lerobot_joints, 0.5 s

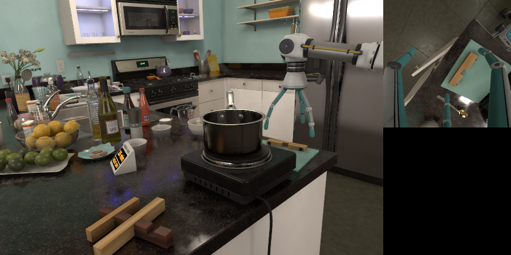R joints 72 50 -60 69 73 -100 -86, 650 -495 68, 0 0 -100, -18 98 0, 175, tips 0 -96 199, 84 48 200, -83 48 200. Torso joints 406. Base. Camera 100 392 371, 76 -58 -28, -62 -79 -5
{"j1.pos": 71.8, "j2.pos": 50.4, "j3.pos": -59.9, "j4.pos": 69.2, "j5.pos": 72.8, "j6.pos": -99.7, "j7.pos": -86.5, "grip.pos": 100, "thumb_x.pos": 0.0, "thumb_y.pos": -96.5, "thumb_z.pos": 199.4, "index_x.pos": 83.7, "index_y.pos": 48.1, "index_z.pos": 199.8, "middle_x.pos": -83.3, "middle_y.pos": 48.0, "middle_z.pos": 199.5, "t1.pos": 406.2, "forward.pos": 0.0, "left.pos": 0.0, "turn_left.pos": 0.0}

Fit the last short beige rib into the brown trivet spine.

{"j1.pos": 71.4, "j2.pos": 50.4, "j3.pos": -59.9, "j4.pos": 69.5, "j5.pos": 72.6, "j6.pos": -99.3, "j7.pos": -86.2, "grip.pos": 100, "thumb_x.pos": 0.0, "thumb_y.pos": -96.7, "thumb_z.pos": 199.7, "index_x.pos": 83.9, "index_y.pos": 47.8, "index_z.pos": 199.9, "middle_x.pos": -83.5, "middle_y.pos": 47.8, "middle_z.pos": 199.7, "t1.pos": 406.3, "forward.pos": 0.0, "left.pos": 0.1, "turn_left.pos": 0.0}
